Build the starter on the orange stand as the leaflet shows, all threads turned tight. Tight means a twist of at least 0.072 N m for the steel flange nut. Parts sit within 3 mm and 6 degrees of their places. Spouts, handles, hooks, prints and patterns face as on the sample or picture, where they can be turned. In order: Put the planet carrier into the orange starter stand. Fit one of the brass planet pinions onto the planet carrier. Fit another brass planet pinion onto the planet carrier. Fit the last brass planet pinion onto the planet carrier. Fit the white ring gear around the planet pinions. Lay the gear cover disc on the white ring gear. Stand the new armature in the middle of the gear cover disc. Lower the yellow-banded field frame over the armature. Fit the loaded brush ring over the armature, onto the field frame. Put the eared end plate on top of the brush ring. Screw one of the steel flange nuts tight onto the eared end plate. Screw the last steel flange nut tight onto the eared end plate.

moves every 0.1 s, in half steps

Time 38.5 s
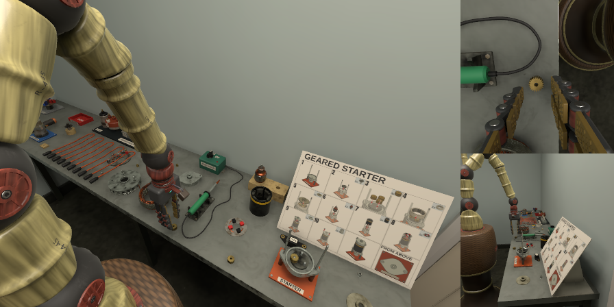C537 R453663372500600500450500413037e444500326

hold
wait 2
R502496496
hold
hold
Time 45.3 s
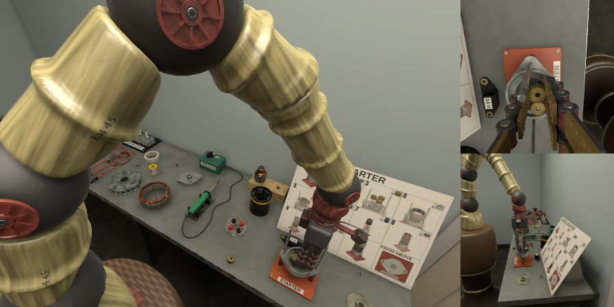C537 R558648330500600500450500413020e489504304

hold
hold
hold
hold
hold
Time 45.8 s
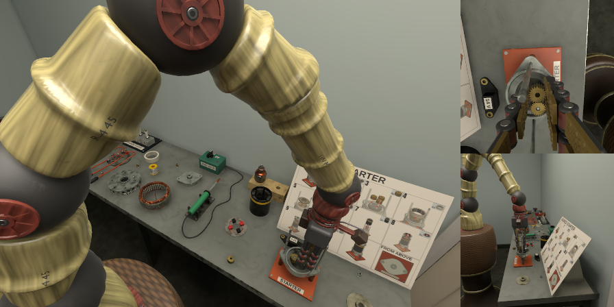C537 R558648330500600500450500413020e489504304

hold
hold
hold
R497498499
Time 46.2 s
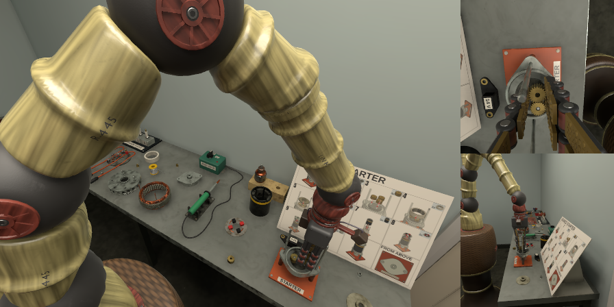C537 R558648330500600500450500413020e489504304

R497500499
R497504499
R497506499
R497508499
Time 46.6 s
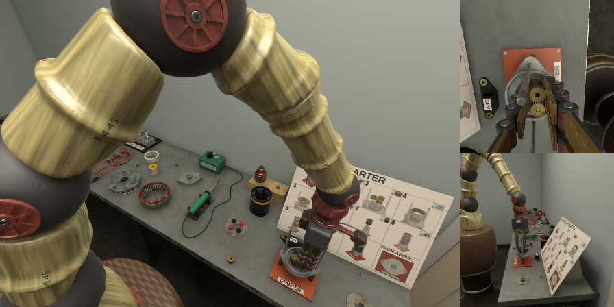C537 R558650330500600500450500413020e489505305

R497508499
R497506499
R497506499
R497506499
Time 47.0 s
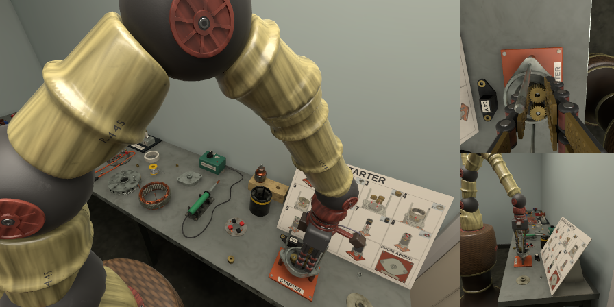C537 R558652330500600500450500413020e491506305

R497508499
R497504499
R497500499
R497496499
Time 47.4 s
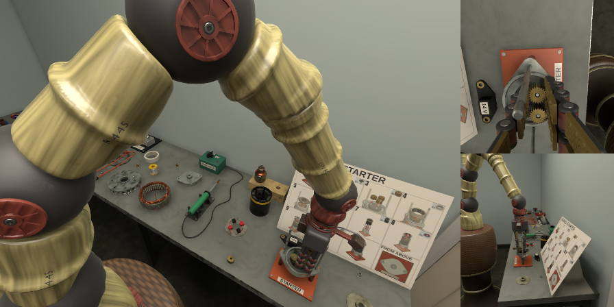C537 R558653330501600500450500413020e491506305

hold
hold
hold
hold
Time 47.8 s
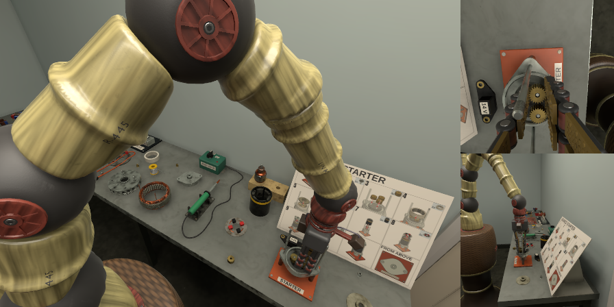C537 R558653330500600500450500413020e491506305

hold
hold
hold
hold
hold
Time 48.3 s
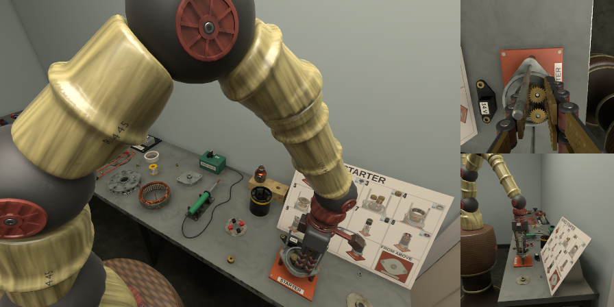C537 R558653330500600500450500413020e491506305

hold
hold
R497496499500500500511
hold
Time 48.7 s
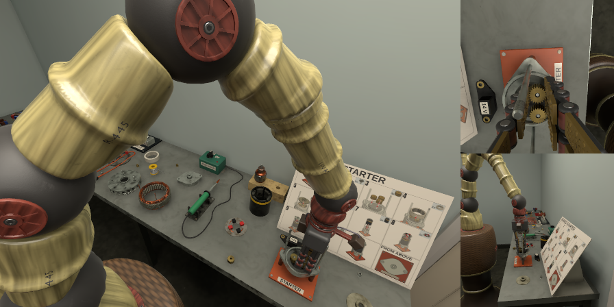C537 R558653330500600500450500413020e491506305

hold
hold
hold
hold
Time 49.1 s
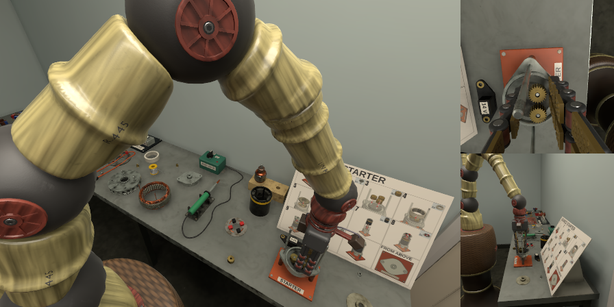C537 R558653330500600500450500413031e491506305

R497490499
R497472499
R497446499502500499500
R496416500505500492500
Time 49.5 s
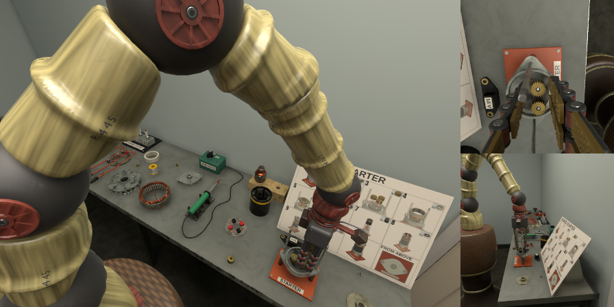C537 R558646330501600501450501413031e488504304

R487396501506500484500
R473386506510500472500
R453394511513500468500
R426416519515500471500
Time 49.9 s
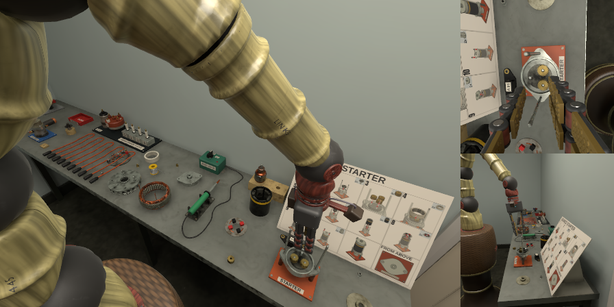C537 R551625332520598509452517414031e465493297

R405444525513500480503
R391478527509498492500
R385506528507498503504
R387532527502498511500
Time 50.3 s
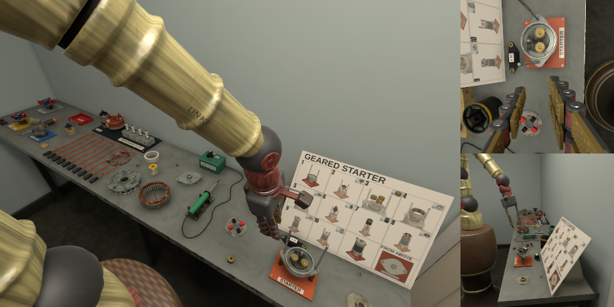C537 R529622337525596515454525415031e443489289

R393552526500500514500
R404570521495500518500
R418586517491500523500
R434602512486498526500
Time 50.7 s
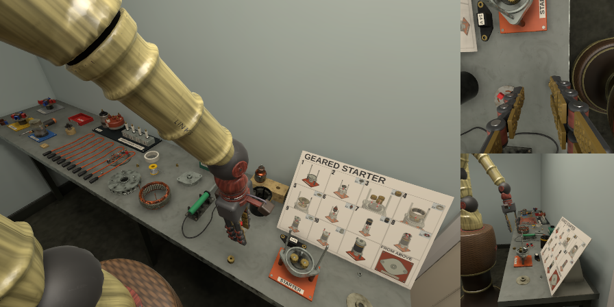C537 R511637342514599510451515414035e445490292

R452610507484498527500
R469612503486500523500
R481598500491500515500
R491574497495500508500
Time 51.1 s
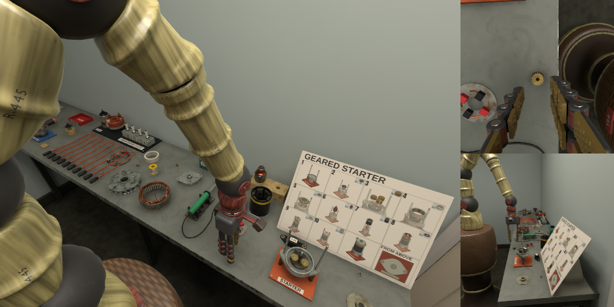C537 R505657343501600501450501413035e464498308

R495544496
R498518497
hold
hold
